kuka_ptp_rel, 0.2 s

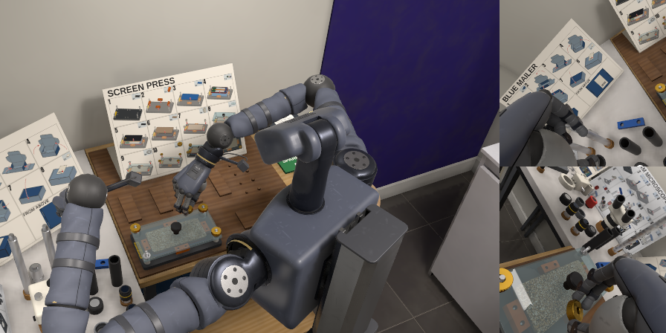R joints 93 41 -105 114 107 -36 -39, 430 -21 102, 11 13 -99, -14 98 11, 19, tips 14 30 124, 24 65 126, 7 62 125, -10 43 56, -22 42 50. L joints 131 84 -95 128 97 -84 32, 400 310 321, -1 0 -100, -97 25 0, 14, tips 15 -27 124, 15 -67 125, 6 -43 74, -10 -40 66, -21 -39 60. Torso joints 646. Base. Camera -383 739 1311, 46 -57 -68, -73 -67 7

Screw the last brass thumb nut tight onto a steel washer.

R: PTP_REL {A1 -1.58, A2 -8.97, A3 3.08, A4 -5.88, A5 4.80, A6 -3.82, A7 -6.20}
R: GRIP(4.0)
R: SET_thumb({thumb_x 1.0, thumb_y 2.0, thumb_z -1.0})
R: SET_index({index_x 0.0, index_y -1.0, index_z -1.0})
